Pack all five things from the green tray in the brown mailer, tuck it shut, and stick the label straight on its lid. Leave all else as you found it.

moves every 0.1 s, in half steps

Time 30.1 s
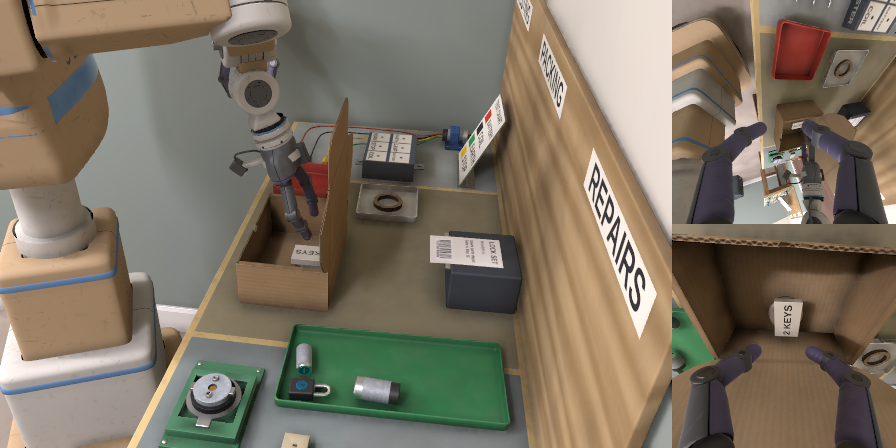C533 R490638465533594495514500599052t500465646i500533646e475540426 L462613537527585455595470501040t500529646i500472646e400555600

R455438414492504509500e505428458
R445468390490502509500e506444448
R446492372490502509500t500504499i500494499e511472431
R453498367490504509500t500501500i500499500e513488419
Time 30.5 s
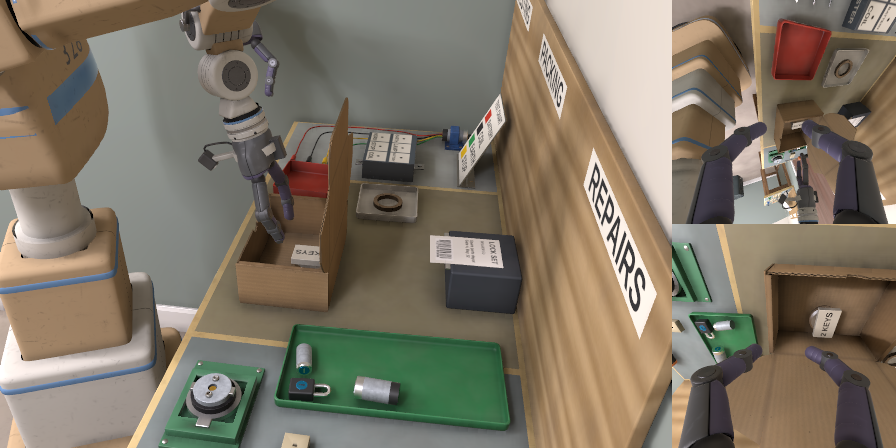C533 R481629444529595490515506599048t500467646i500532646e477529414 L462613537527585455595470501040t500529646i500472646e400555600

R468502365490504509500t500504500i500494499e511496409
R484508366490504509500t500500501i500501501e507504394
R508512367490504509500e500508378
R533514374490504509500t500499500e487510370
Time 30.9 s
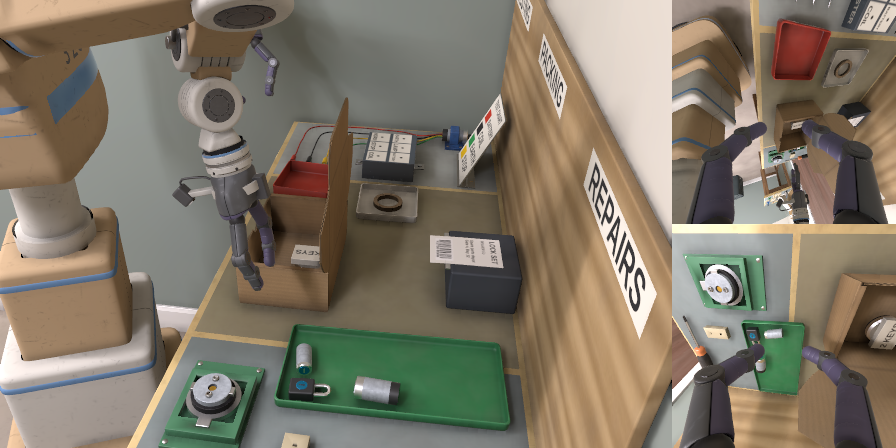C533 R477631417523596484517512598045t500469646i500530647e478529393 L462613537527585455595470501040t500529646i500472646e400555600

R570516396490504509500i500501500e481516392
R600516419490504509500t500501500e484528422
R617516442491504507500e495530467
R623520455493504507500i500498500e506538501
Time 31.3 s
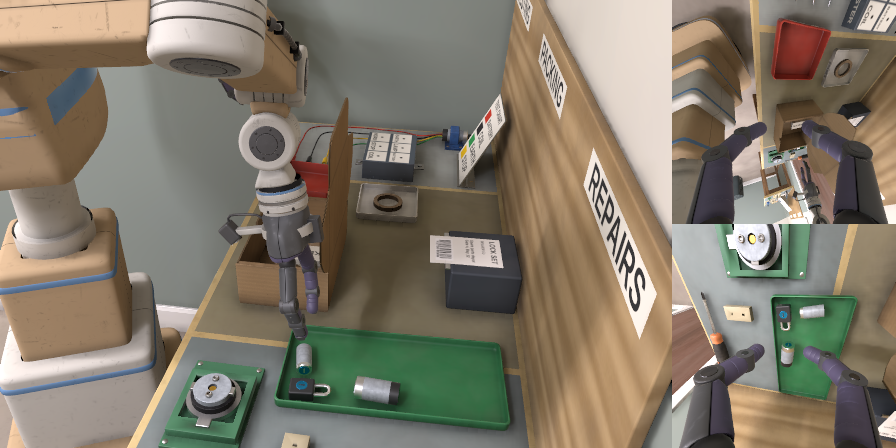C533 R496635399516596478519519596045t500469646i500531647e475533375 L462613537527585455595470501040t500529646i500472646e400555600

R617532467493502505500i500499500e514552525
R597544477493502503500e519562544
R561552488e512558540
R524546500e508550526
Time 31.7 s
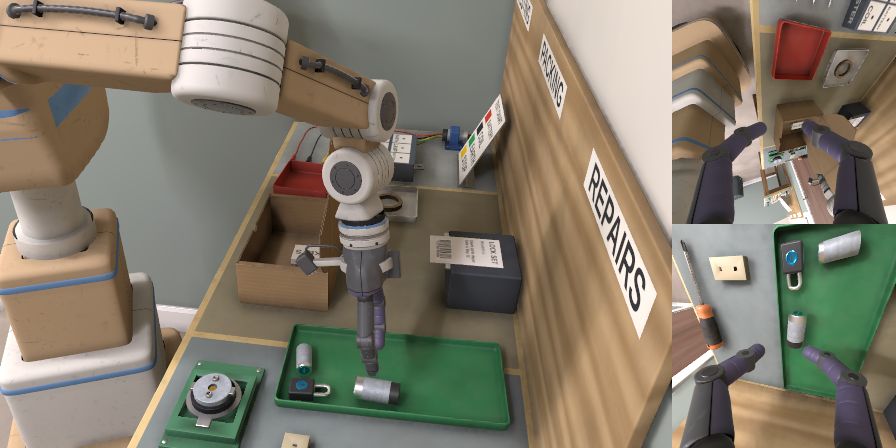C533 R516644393511596473520524595044t500469646i500530647e478544381 L462613537527585455595470501040t500529646i500472646e400555601

R504528503
hold
hold
R498498502500500500500
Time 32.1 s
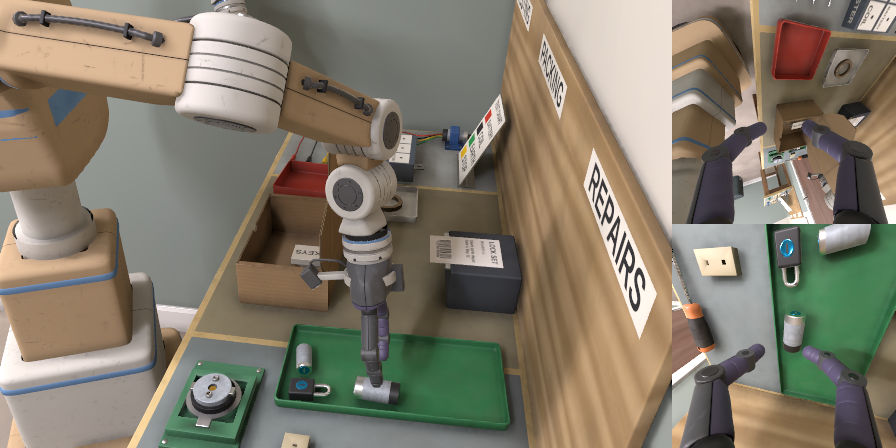C533 R517647393512596473520524595044t500469646i500530647e478548382 L462613537527585455595470501040t500529646i500472646e400555601

hold
hold
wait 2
R498496502
hold
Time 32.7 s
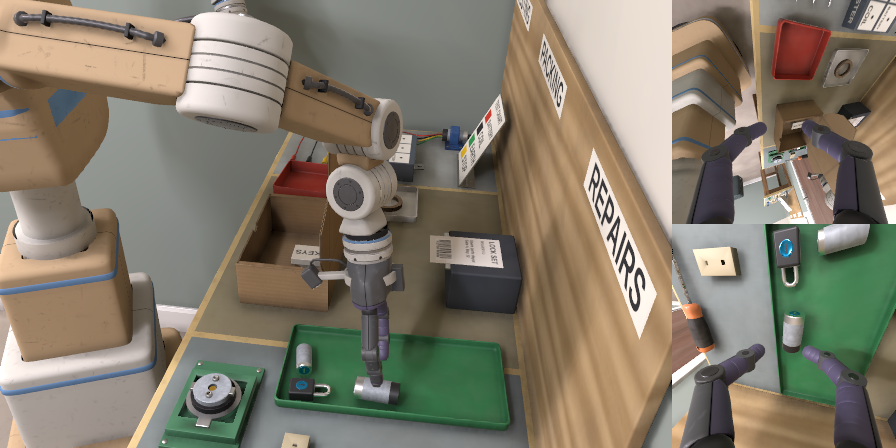C533 R517648394512596473520524595044t500469646i500530647e478548382 L462613537527585455595470501040t500529646i500472646e400555601

R498496502
hold
hold
hold
R494516497
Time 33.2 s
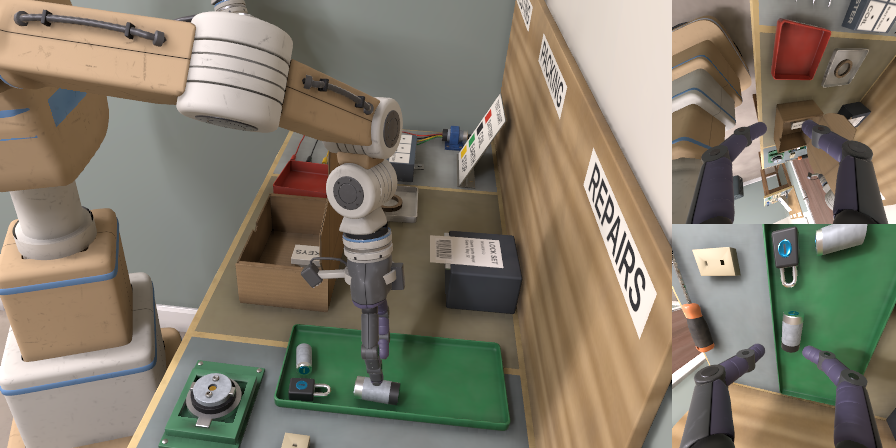C533 R517648394512596473520524595044t500469646i500530647e478548382 L462613537527585455595470501040t500529646i500472646e400555601

R493534495500498500500
R495538495e497536506
R496532497e497536506
R496528499
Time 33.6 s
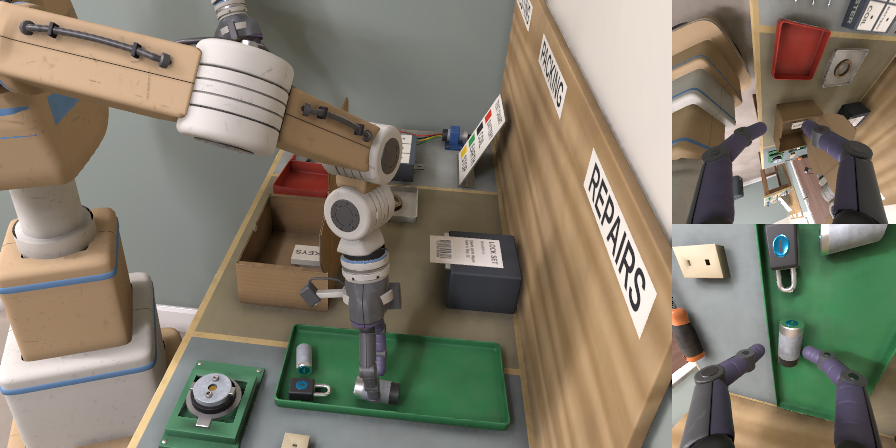C533 R516656393512596473519524595044t500469646i500530647e478554383 L462613537527585455595470501040t500529646i500472646e400555601

R496524499
R496512499
hold
R498498500
Rt500505500i500495500
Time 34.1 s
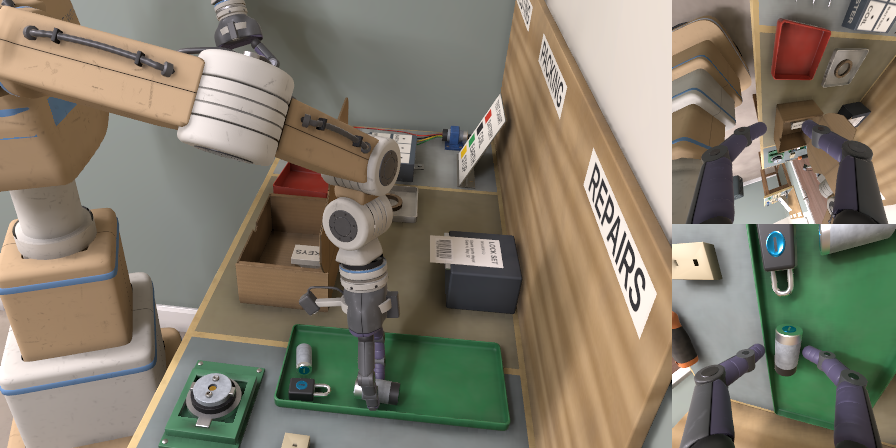C533 R516658393512596473519524595044t500469646i500530647e478556384 L462613537527585455595470501040t500529646i500472646e400555601

hold
Rt500505500i500495500
Rt500505500i500495500
Rt500505500i500495500
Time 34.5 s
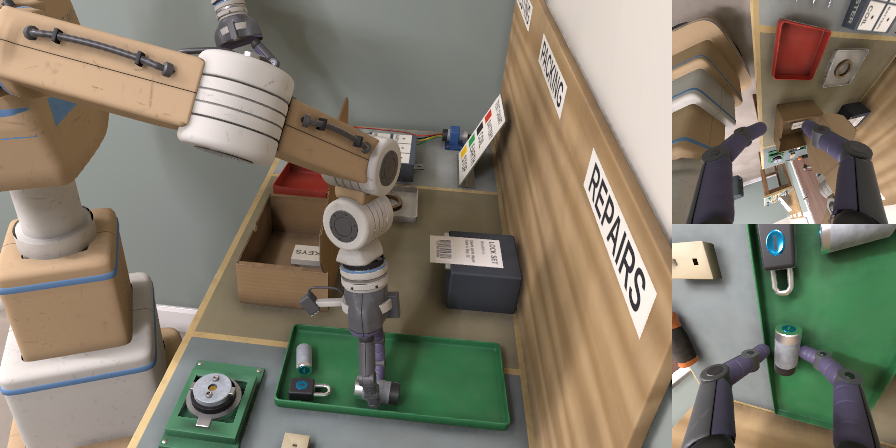C533 R516658393512596473519524595033t500476646i500525647e478556384 L462613537527585455595470501040t500529646i500472646e400555601

Rt500505500i500494500
Rt500505500i500494500
Rt500503500i500499500
Rt500506498i500491497
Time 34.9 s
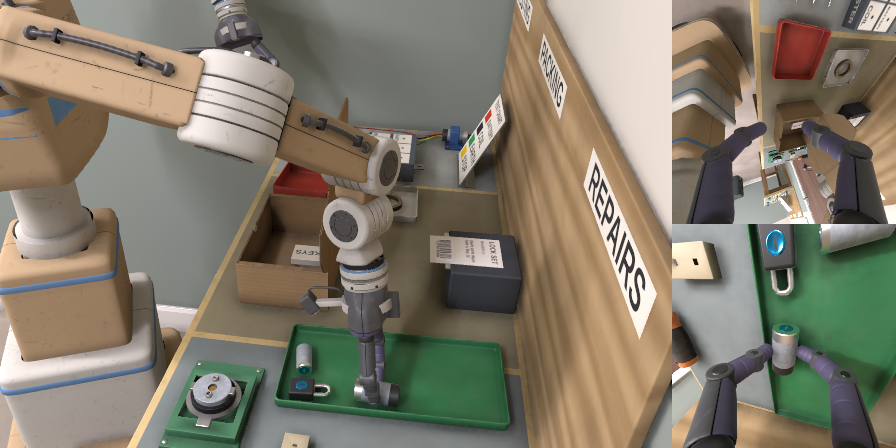C533 R516658393512596473519524595025t500480647i500522648e478556384 L462613537527585455595470501040t500529646i500472646e400555601

Rt500511496i500482493
Rt500515493i500476489
Ri500477490
Rt500515494i500476491
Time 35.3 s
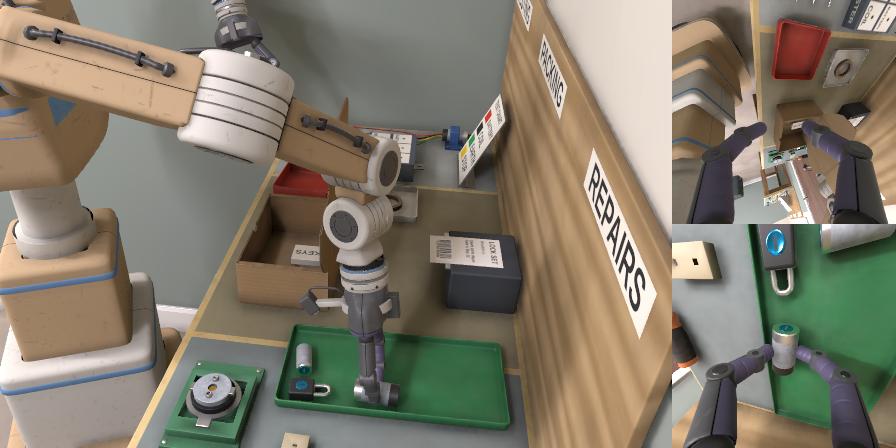C533 R516659393512596473519524595022t500481645i500520646e478556384 L462613537527585455595470501040t500529646i500472646e400555601

Ri500477491
hold
R496494499
R498478500
